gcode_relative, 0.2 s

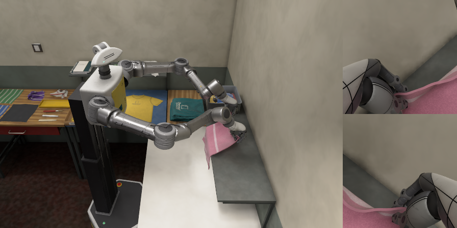R 843 -80 445, 5 1 -100, 98 21 5, 0, tips 18 46 133, 28 57 136, 6 59 136, -11 51 132. L 808 140 447, 5 0 -100, -100 -1 -5, 0, tips 18 -47 133, 31 -56 136, 7 -56 136, -11 -51 131. Base. Camera 649 -1256 1485, -13 79 -61, 99 16 0

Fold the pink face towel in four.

T1 G91 G1 X10.5 Y1.4 Z6.6
T2 G91 G1 X10.6 Y1.7 Z6.5
